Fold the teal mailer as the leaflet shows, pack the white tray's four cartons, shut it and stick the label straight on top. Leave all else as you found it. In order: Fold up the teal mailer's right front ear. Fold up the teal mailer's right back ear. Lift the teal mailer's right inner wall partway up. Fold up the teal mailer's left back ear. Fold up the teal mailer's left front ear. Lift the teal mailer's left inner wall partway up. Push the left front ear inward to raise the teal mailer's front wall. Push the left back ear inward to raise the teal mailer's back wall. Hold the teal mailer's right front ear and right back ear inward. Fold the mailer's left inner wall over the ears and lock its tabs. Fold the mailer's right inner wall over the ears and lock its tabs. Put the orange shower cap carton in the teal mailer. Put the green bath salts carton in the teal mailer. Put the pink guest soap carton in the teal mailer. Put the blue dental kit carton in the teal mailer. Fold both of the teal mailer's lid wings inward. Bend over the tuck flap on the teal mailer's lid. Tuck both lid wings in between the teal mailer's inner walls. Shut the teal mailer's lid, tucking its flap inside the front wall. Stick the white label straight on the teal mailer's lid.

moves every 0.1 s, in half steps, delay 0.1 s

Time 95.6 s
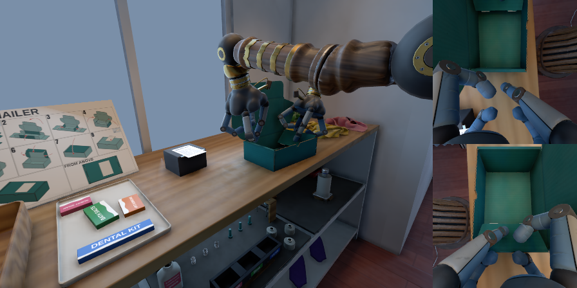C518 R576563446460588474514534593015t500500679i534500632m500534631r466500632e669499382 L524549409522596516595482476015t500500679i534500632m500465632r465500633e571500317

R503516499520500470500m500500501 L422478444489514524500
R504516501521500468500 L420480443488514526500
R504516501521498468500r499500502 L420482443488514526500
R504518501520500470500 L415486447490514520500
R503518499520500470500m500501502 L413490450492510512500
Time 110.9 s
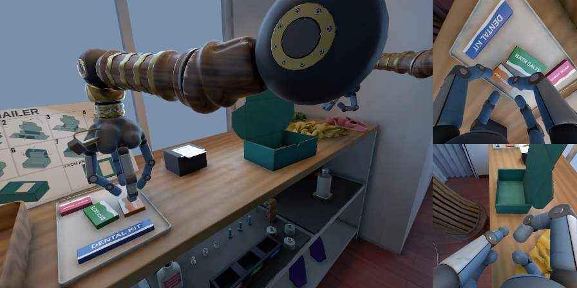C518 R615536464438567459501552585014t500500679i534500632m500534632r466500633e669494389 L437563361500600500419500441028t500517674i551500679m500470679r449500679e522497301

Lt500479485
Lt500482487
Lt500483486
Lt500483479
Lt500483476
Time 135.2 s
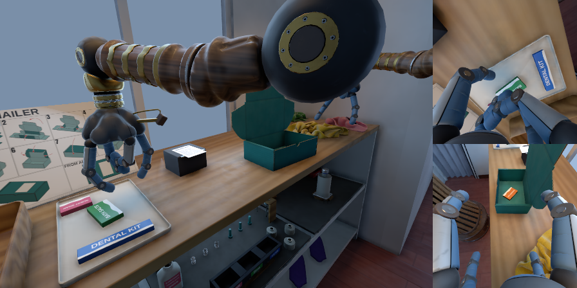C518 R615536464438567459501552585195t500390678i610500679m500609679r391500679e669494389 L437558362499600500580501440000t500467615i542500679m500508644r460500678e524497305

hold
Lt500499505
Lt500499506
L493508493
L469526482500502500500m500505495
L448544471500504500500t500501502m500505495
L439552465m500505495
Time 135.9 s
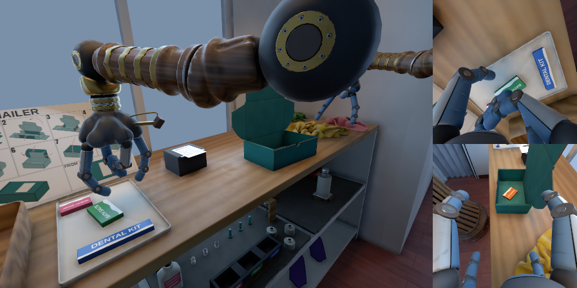C518 R615536464438567459501552585195t500390678i610500679m500609679r391500679e669494389 L434560360499600500579500439000t500466616i542500679m500507645r458500679e522496306

L447550468500502500500
L472542481
L493530493t500500503
L502516497t500499504m500504495
Lt500499505
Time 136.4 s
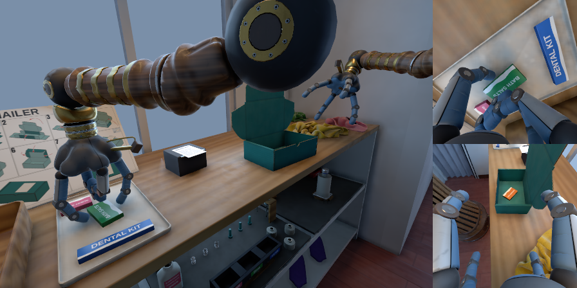C518 R615536464438567459501552585195t500390678i610500679m500609679r391500679e669494389 L423572355501600500578499438000t500467615i542500679m500508644r458500679e515493307

Lt500499506
Lt500500505m500504496
Lt500501502i496500501m500504496r504500501
hold
hold
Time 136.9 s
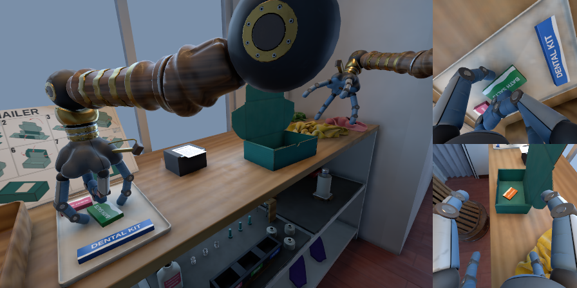C518 R615536464438567459501552585195t500390678i610500679m500609679r391500679e669494389 L423573354500600500578500438000t500466616i541500679m500507644r459500679e515493307

Lt500500503i496500501m500504496r504500501
Li496500501m500504496r504500501
Lt500500504i496500500
Lt500500505i494500499r505500499
Lt500499506i494500499m500504496r506500499
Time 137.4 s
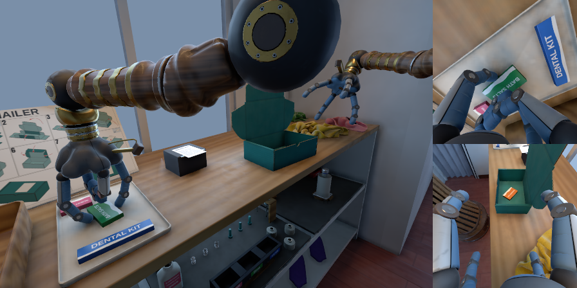C518 R615536464438567459501552585195t500390678i610500679m500609679r391500679e669494389 L423573354500600500578500438000t500466615i535500681m500508644r465500681e515494307

Lt500500505i494500499r506500499
Lt500501502i493500498r506501499
Li492500497m500504496r508501498
Li491500497m500504496r509501497
Lt500500503m500504496
hold
L501506498t500499504m500504496
L501510498
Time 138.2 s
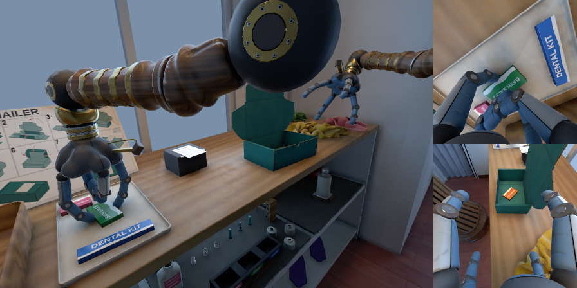C518 R615536464438567459501552585195t500390678i610500679m500609679r391500679e669494389 L423573355500600500578500438000t500467615i532500681m500508644r467500681e515494307

hold
hold
hold
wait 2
L501504498
L501486498
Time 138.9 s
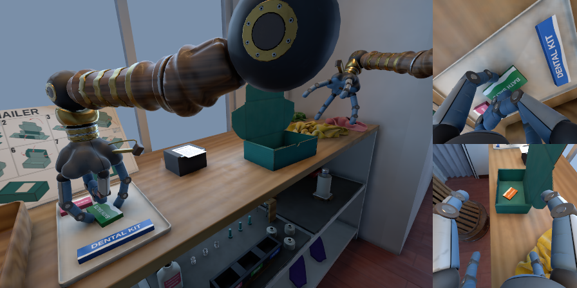C518 R615536464438567459501552585195t500390678i610500679m500609679r391500679e669494389 L423573355500600500578500438000t500466616i532500681m500507645r467500681e515493307

L504460498
L521438509500496500500
L542432520500492500500
L568452535501492498500
L588478545501494498500
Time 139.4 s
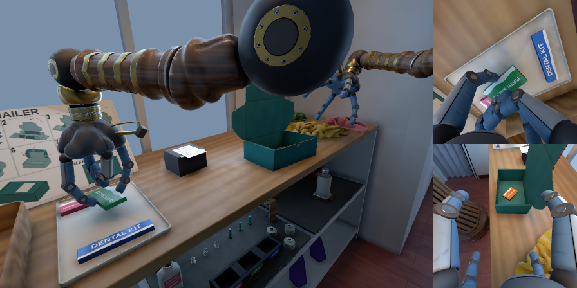C518 R615536464438567459501552585195t500390678i610500679m500609679r391500679e669494389 L427561357499600500580501440000t500466616i533500681m500507644r467501681e519495306

L594490550498494499500
L594492550
L594492550501496498500
L594490550501494498500
L593490548501494498500
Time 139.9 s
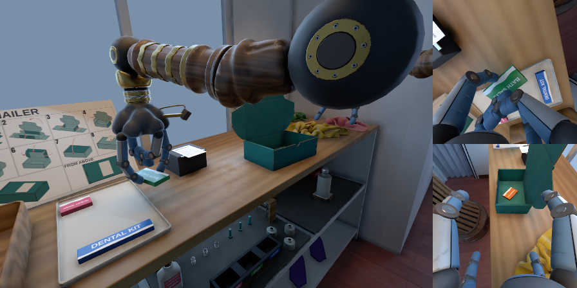C518 R615536464438567459501553585195t500390678i610500679m500609679r391500679e669494389 L453557370499600500583501445000t500466616i533500681m500507645r467501681e532499303

L594492550501496498500
L594490550499496497500
L594490547499494497500
L591490547501494498500
L593490548501496498500
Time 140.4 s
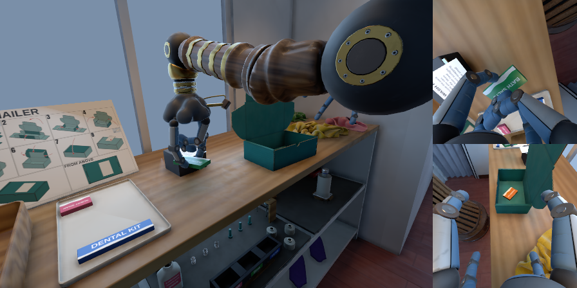C518 R615536464438567459501552585195t500390678i610500679m500609679r391500679e669494389 L479553384499600500586500450000t500466616i533500681m500507644r467501681e540500301

L594490547501496498500
L593492548501496498500
L590492552501494498500
L588494555501494498500
L587496557501494498500
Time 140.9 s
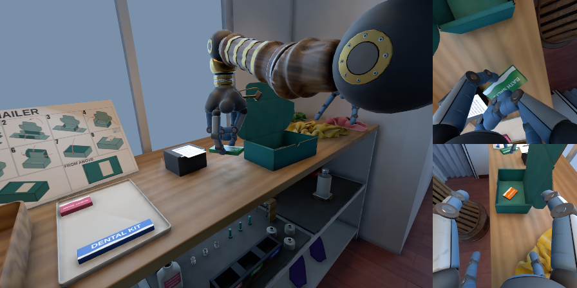C518 R615536464438567459501552585195t500390678i610500679m500609679r391500679e669494389 L505550399499600500589501454000t500466616i533500681m500507645r467501681e543500304

L585498560501492498500
L585498560501492498500
L585498560501492498500
L582498561501492498500
L582498561501492498500
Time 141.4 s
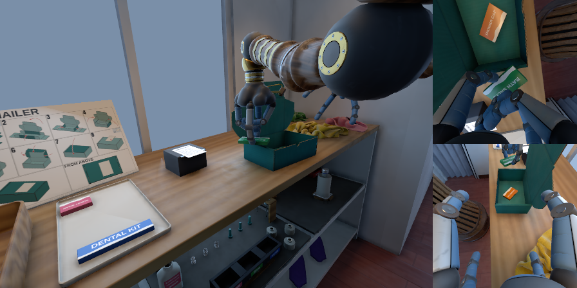C518 R615536464438567459501552585195t500390678i610500679m500609679r391500679e669494389 L530550416499600499592500461000t500466616i533500681m500507645r467501681e544498315

L583504559503494499500
L582514558503496499500
L571530549
L556544539
L532556521
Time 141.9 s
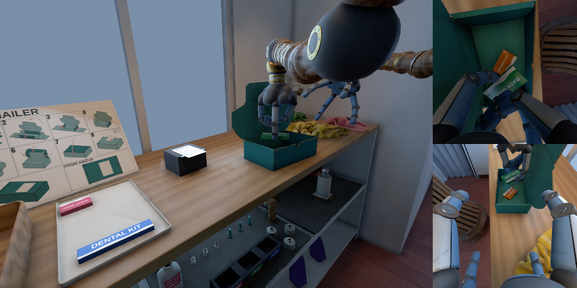C518 R615536464438567459501552585195t500390678i610500679m500609679r391500679e669494389 L552553433499600499594501466000t500466616i533500681m500507644r467501681e547492330

L508562505
L499562497
L498556496
L497534498
L497512498
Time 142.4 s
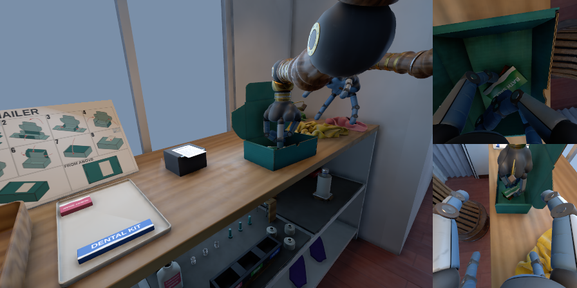C518 R615536464438567459501552585195t500390678i610500679m500609679r391500679e669494389 L557569436500600499594500466000t500466616i533500681m500507645r467501681e549491333

hold
hold
L498500496
hold
Lt500500506i504500500r496500500
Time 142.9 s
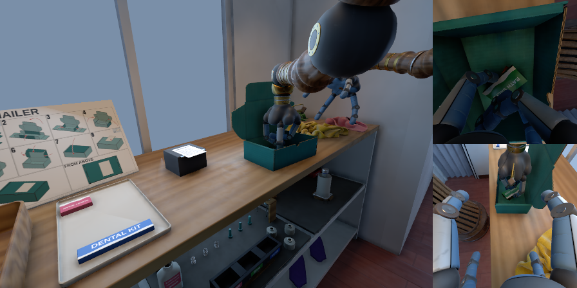C518 R615536464438567459501552585195t500390678i610500679m500609679r391500679e669494389 L557570436500600500594500466000t500466615i533500681m500507644r467501681e548491332

Lt500500505
Lt500501502
Li504500500r496500500
Li504500499r496500499
Li504500499r496499499
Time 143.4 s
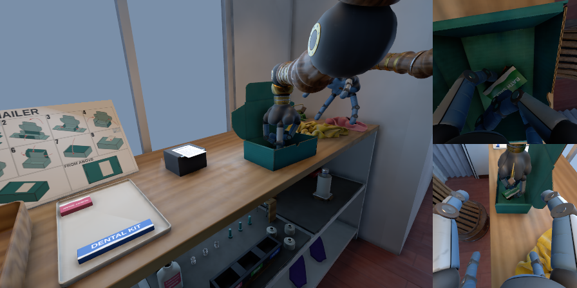C518 R615536464438567459501553585195t500390678i610500679m500609679r391500679e669494389 L557570436500600500594500466000t500467615i537500681m500508644r463501681e548491332

Lt500499503
Lt500499504i501500499r499499499
Lt500499505m500504496
Lt500499506
hold
hold
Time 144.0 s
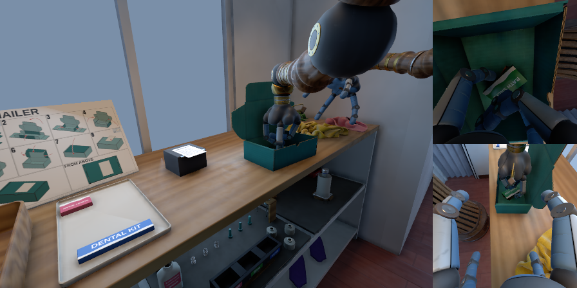C518 R615536464438567459501552585195t500390678i610500679m500609679r391500679e669494389 L557570436500600500594500466000t500466616i540500679m500507644r460500679e548491332

Lt500501502m500505496
Lm500505496
Lm500505495
L498500496
Lt500500503
Lt500500504
Lt500499505m500504496
Lt500499506
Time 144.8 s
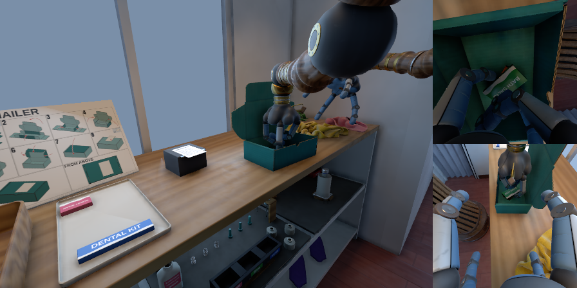C518 R615536464438567459501552585195t500390678i610500679m500609679r391500679e669494389 L556570436500600500594500466000t500466615i540500679m500508644r460500679e548491332

L499494497
L499462497
L497430493t500501502
L478422479m500505496
L457430463498502499500
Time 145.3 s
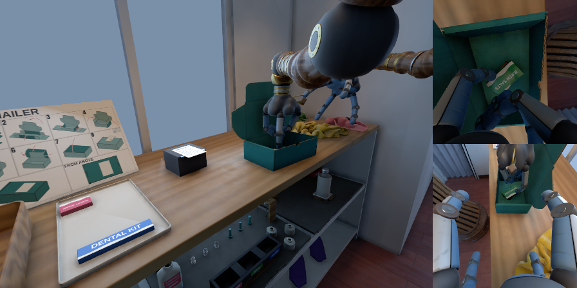C518 R615536464438567459501553585195t500390678i610500679m500609679r391500679e669494389 L556560435500600501594501466000t500466616i540500679m500507645r460500679e548492331

L438456448498510499500m500505496
L428480439497518501500t500500503m500505495
L433496445497526501500t500499504
L443500456499534502500t500499505
L449502462499536502500t500499506
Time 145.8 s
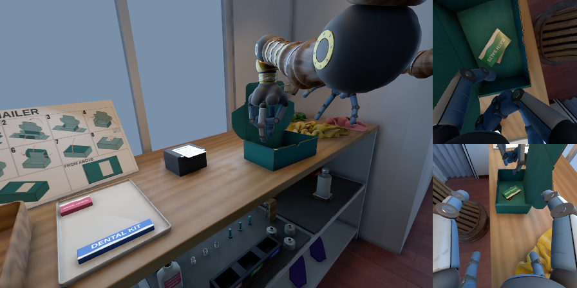C518 R615536464438567459501553585195t500390678i610500679m500609679r391500679e669494389 L539551422500600501587500450000t500466616i540500679m500508644r460500679e545496320

L450502463499536502500t500500505
L452504464499536502500t500501502m500505495
L452502464500536500500m500505495
L453504462498536499500
L454502465499536502500m500505495
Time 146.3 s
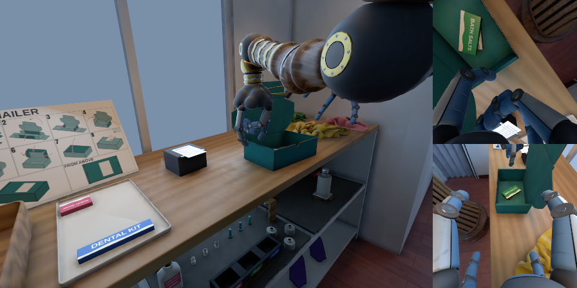C518 R615536464438567459501553585195t500390678i610500679m500609679r391500679e669494389 L525551412500600501564500423000t500467616i540500679m500508645r460500679e544499311

L454502465499536502500t500499503
L453502462499536502500t500499504
L452502464500534500500t500499505
L449504464500534500500t500499506
L440504463499536502500
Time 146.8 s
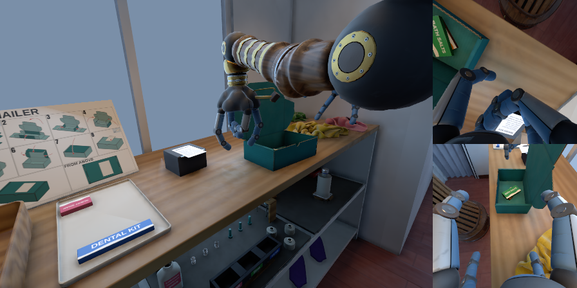C518 R615536464438567459501553585195t500390678i610500679m500609679r391500679e669494389 L512551403501600501533500406000t500466615i540500679m500508644r460500679e543500305

L430504461499536502500
L417506463500532500500t500501502m500505495
L406508465500528500500m500505495
L400508466499528502500
L399508465499528502500m500505495
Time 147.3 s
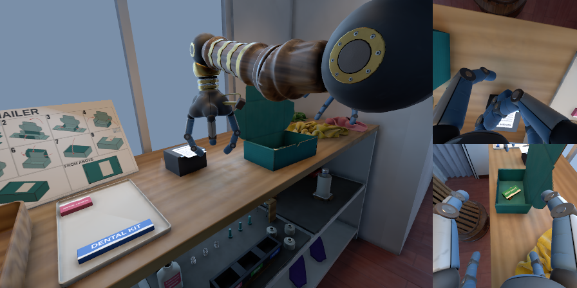C518 R615536464438567459501552585195t500390678i610500679m500609679r391500679e669494389 L489553393501600500502500400000t500467616i540500679m500508645r460500679e540500303

L401510464499528502500t500500503
L401508464501526503500t500499504
L401508464501526503500t500499505
L401508464502526501500t500499506
L401508464500526500500t500500505
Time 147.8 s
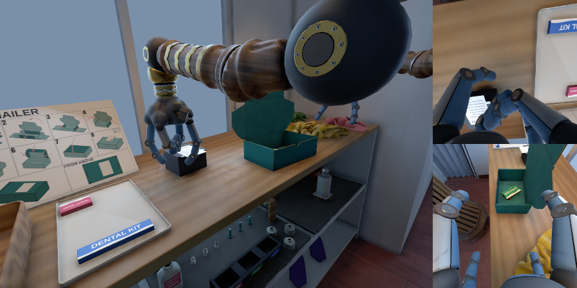C518 R615536464438567459501552585195t500390678i610500679m500609679r391500679e669494389 L461555384501600500475500403000t500466616i540500679m500508645r460500679e531498306

L400508466501528503500t500501502m500505495
L402508467501528503500m500505495
L403508465501526503500
L401506464501526503500m500505495
L401508464499528502500t500499503
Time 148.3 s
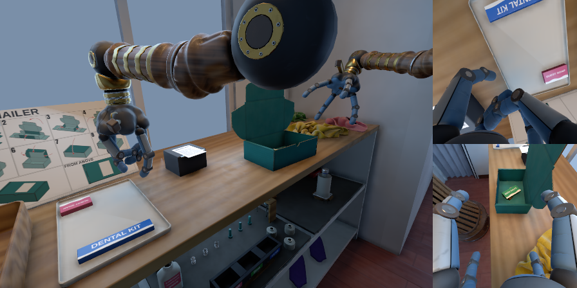C518 R615536464438567459501552585195t500390678i610500679m500609679r391500679e669494389 L433557375501600500450501413000t500467615i540500679m500508644r460500679e517493310

L402508467499528502500t500499504
L402508467501526503500t500499505
L402508467501526503500t500499506
L408512469501526503500
L436528477501518503500
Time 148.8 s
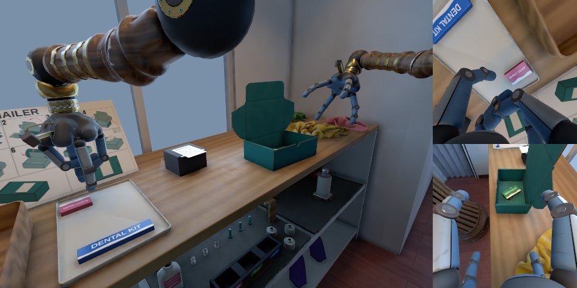C518 R615536464438567459501552585195t500390678i610500679m500609679r391500679e669494389 L405560366501600500429501430000t500466616i540500679m500507645r460500679e496483314

L465542487501508503500t500501502m500505495
L489530495501504503500m500505495
hold
Lm500505495
Lt500500503
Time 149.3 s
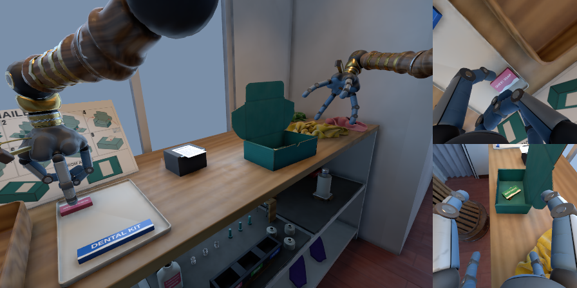C518 R615536464438567459501552585195t500390678i610500679m500609679r391500679e669494389 L398566363501600500424500435000t500467615i540500679m500508644r460500679e488476315

Lt500499504
Lt500499505
Lt500499506
L502502501
hold
Lt500501502m500505495
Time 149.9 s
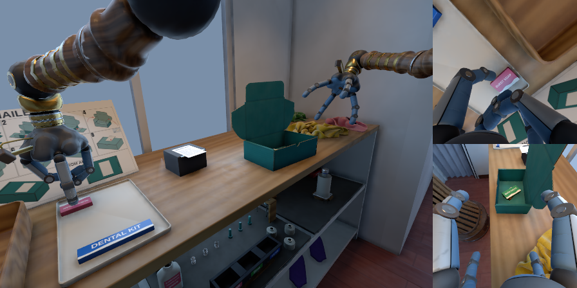C518 R615536464438567459501552585195t500390678i610500679m500609679r391500679e669494389 L398566363500600500424500435000t500466616i540500679m500507645r460500679e488476315

Lm500505495
hold
L504510498
L504524498t500500503m500505495
L504532498t500499504
L503526499t500499505
L501516498t500499506
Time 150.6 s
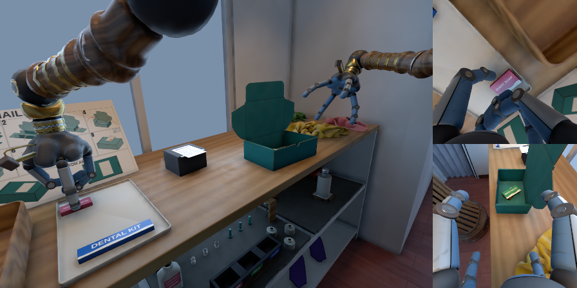C518 R615536464438567459501552585195t500390678i610500679m500609679r391500679e669494389 L398571363500600500424500435000t500467615i540500679m500508644r460500679e487476315

L501506498
L501502498
Lt500501502m500505495
Lm500505495
Li496500501r504500501
Lm500505495
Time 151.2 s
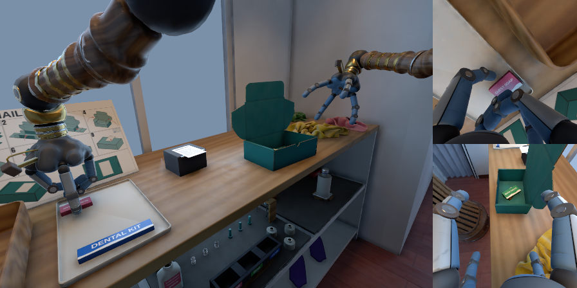C518 R615536464438567459501552585195t500390678i610500679m500609679r391500679e669494389 L398573363500600500424500435000t500467616i540500679m500508645r460500679e487475316

Lt500499503
Lt500499504i496500501r504500501
Lt500499505i496500501r504500501
Lt500499506i496500500r504500500
Li494500499r506500499
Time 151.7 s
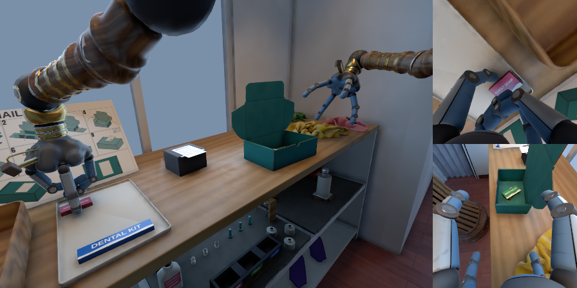C518 R615536464438567459501552585195t500390678i610500679m500609679r391500679e669494389 L398573363500600500424500435000t500466615i534500681m500508644r466500681e487475316

Li494500499r506500499
Lt500501502i494500499m500505495r506500499
Li493500498m500505495r507500498
Li492500497r508501497
Li491500496r509501496
Lt500500503m500505495
